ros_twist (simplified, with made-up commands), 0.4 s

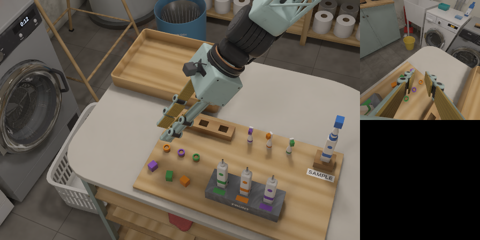R 972 172 1009, 51 36 -79, 58 -82 0, 35. Camera 629 723 1839, 30 -55 -78, -91 -40 -8

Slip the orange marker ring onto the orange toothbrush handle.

twist: {linear: {x: 0.028, y: -0.007, z: -0.119}, angular: {x: 0.03, y: -0.05, z: 0.17}}
gripper: {position: 0.035}
